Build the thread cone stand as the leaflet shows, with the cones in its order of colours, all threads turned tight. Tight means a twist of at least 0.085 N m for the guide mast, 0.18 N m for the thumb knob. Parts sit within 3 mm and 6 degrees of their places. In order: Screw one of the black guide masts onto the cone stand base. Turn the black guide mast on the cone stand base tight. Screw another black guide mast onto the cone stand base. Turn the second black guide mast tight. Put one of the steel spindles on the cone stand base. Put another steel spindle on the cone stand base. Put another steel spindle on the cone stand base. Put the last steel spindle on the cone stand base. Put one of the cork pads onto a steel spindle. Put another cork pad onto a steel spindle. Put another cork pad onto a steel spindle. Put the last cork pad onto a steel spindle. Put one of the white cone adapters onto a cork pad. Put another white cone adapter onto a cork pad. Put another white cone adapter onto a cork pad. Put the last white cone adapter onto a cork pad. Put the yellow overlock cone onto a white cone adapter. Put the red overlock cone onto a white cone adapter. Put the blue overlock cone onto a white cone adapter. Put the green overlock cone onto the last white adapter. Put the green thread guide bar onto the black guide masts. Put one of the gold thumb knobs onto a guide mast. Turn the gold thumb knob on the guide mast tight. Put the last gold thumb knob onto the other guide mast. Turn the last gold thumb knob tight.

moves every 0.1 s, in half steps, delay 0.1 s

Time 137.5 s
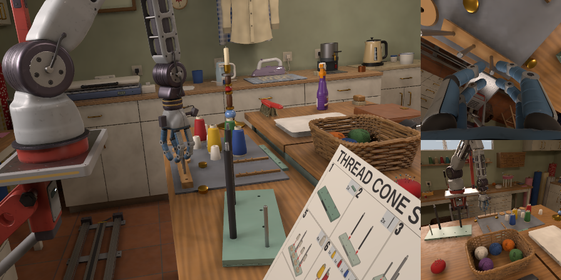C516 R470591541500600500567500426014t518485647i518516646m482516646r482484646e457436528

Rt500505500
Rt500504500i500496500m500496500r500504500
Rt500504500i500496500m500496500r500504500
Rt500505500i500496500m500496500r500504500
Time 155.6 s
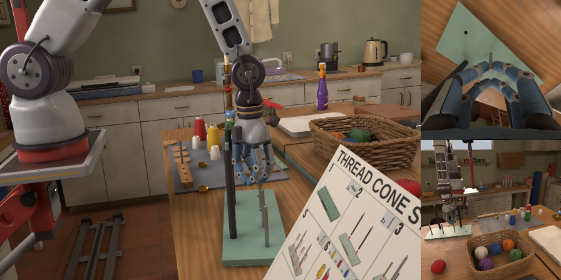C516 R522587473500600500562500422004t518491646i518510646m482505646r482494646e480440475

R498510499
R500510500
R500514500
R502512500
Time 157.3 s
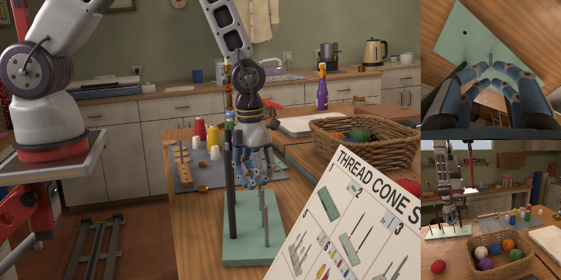C516 R522586473500600500562500422013t518486646i518514646m482510647r482489647e479438475

R498392500i500502500
R497378505r500497500
R494380510500502502500
R488390519500506502500
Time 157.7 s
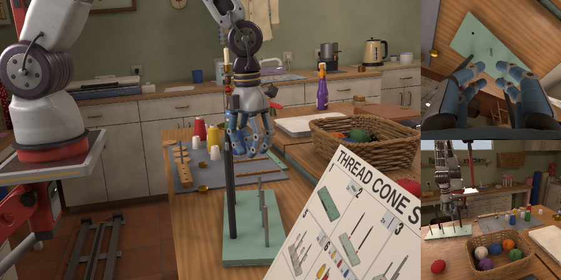C516 R521560475500600500562500421018t518483646i518517646m482517647r482484647e463425476

R483402531500508500500
R473422548500512500500
R462444563500514500500
R454470580500518502500
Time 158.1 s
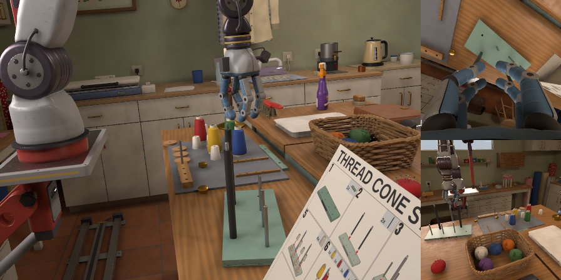C516 R516547483501600500556500417018t518483646i518517646m482517647r482483647e448417481

R445488592500520502500
R441506603500524502500
R437518609500526500500
R437528611500526500500
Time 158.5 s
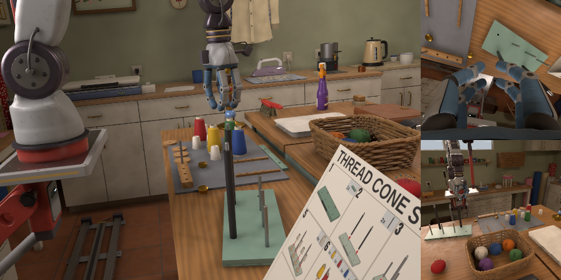C516 R504547503500600499542499409018t518483646i518517646m482517647r482483647e441414488

R435534609502526500500
R435538611502526501500
R435540611502526501500
R435542611502526501500
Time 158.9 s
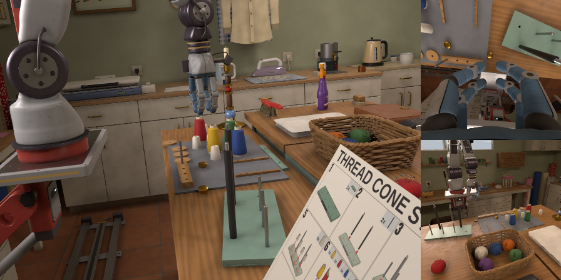C516 R491554525500600499525499403018t518483646i518517646m482517647r482483647e440416498

R437542611502528500500
R437542611502528500500
R435542611502526500500
R435544609502526501500
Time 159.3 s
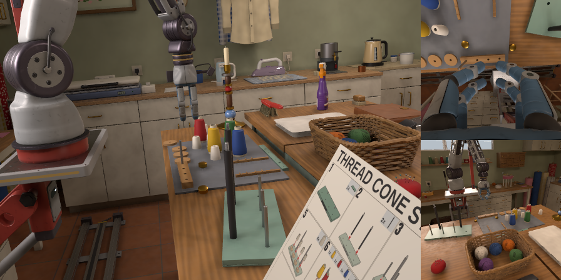C516 R478562547500600499507499400018t518483646i518516646m482517647r482483647e440419513

R438544606502526501500
R449546591502522501500
R459548574502518500500
R474548546500512500500
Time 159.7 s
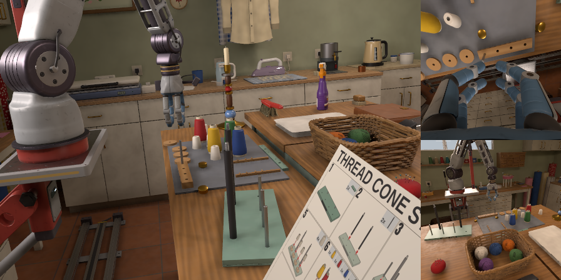C516 R467571565500600500491500400018t518483646i518516646m482517647r482483647e440426528

R487540524
R496526507502502501500
R499512502
R500504500
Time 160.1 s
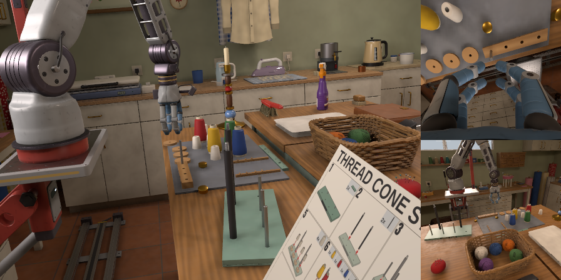C516 R465577569500600500488500401018t518483646i518516646m482517647r482483647e441430533

hold
hold
hold
R501506498
R501514498
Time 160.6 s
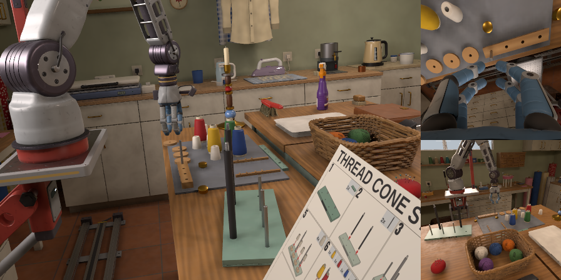C516 R465578568500600500488500401018t518483646i518516646m482517647r482483647e441430534

R501532498
R500550500
R500556500
R500550500
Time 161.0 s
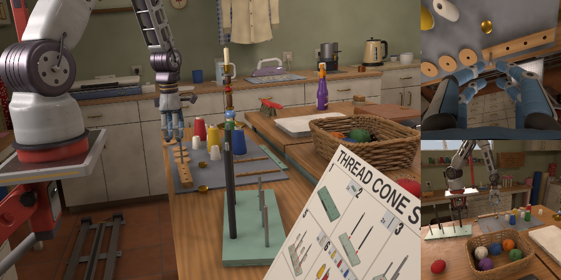C516 R465586568500600500488500401018t518483646i518516646m482517647r482483647e445436539

R500532500
R500516500
R500504500
hold
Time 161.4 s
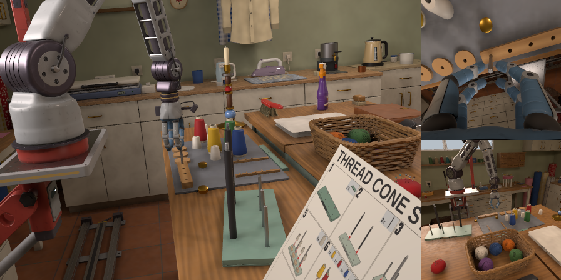C516 R465591568500600500488500401018t518483646i518516646m482517647r482483647e447439541

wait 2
Rt500503500i500497500m500496499r500503500
Rt500504500i500495500m500494499r500505500
Rm500494500r500505500
Rt500504500i500495500m500495500r500505500
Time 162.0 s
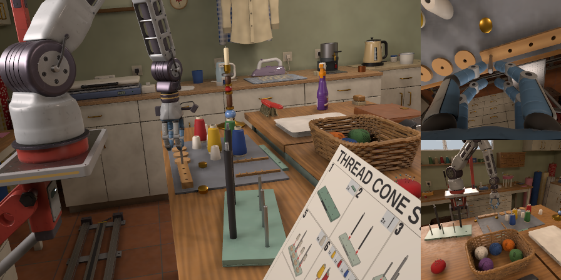C516 R465591568500600500488500401010t518486646i518513647m482512646r482487647e447439541

Rt500504500i500495500m500496500r500505500
Rt500504500i500495500m500495500r500505500
Rt500499500i500499500m500495500r500505500
Rt500501500i500498499m500499500r500501500
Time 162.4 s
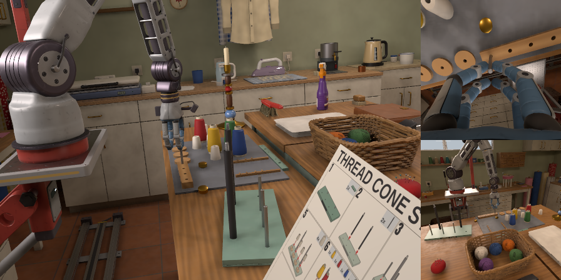C516 R465591568500600500488500401006t518488647i518510647m482507647r482493647e447439541

Rt500504498i500493497m500496497r500505497
Rt500508497i500489495m500491495r500510495
R500498500
R500494500r500508496
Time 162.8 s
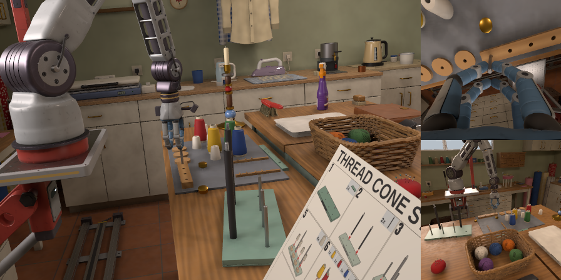C516 R465591568500600500488500401003t518489646i518509646m482506646r482494646e447439541

R500476500
R500452500
R502422500
R505400495
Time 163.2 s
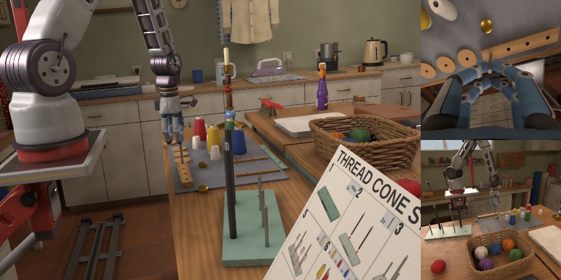C516 R466579568500600501488500401003t518489646i518509646m482506646r482494646e443433536

R511394485498504500500
R520402474498508500500
R535428458500512500500
R549456440500514500500
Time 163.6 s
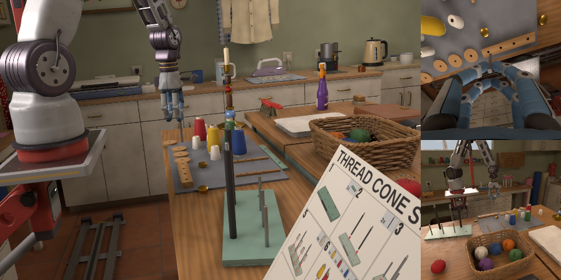C516 R469563564500600500484500401003t518489646i518509646m482506646r482494646e437422521

R564486424500518500500
R577506411498522500500
R584520401498526500500
R585530396498528500500
